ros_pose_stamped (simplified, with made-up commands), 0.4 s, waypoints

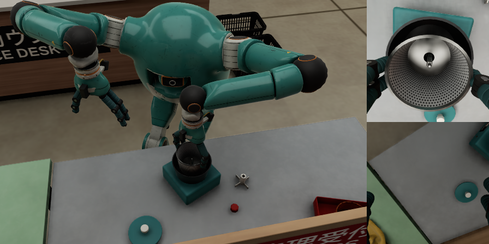R 493 -92 1030, 0 0 -100, 0 100 0, 126, tips 0 -75 146, 12 74 147, -12 74 147. L 439 158 866, 0 0 -100, 56 83 0, 86, tips 0 54 145, 12 -49 147, -12 -49 147. Base. Camera 1041 297 1696, -65 -18 -74, -26 96 0
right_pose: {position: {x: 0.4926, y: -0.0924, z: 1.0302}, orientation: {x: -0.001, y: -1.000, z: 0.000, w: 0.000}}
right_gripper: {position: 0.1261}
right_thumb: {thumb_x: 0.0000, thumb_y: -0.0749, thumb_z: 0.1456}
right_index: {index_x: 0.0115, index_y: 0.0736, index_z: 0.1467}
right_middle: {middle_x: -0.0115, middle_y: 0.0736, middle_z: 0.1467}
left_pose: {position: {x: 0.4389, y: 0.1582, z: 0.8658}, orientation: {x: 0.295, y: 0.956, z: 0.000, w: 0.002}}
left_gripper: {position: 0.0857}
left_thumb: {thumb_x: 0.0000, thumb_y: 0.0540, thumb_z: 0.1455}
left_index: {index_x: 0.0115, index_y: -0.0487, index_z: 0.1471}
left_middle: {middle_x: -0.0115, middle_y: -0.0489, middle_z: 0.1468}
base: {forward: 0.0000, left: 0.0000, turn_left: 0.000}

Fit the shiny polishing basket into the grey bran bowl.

left_pose: {position: {x: 0.4390, y: 0.1583, z: 0.8552}, orientation: {x: 0.295, y: 0.956, z: 0.001, w: 0.004}}
left_gripper: {position: 0.0711}
left_thumb: {thumb_x: 0.0000, thumb_y: 0.0435, thumb_z: 0.1460}
left_index: {index_x: 0.0115, index_y: -0.0389, index_z: 0.1470}
left_middle: {middle_x: -0.0115, middle_y: -0.0376, middle_z: 0.1466}
base: {forward: 0.0001, left: -0.0002, turn_left: 0.000}
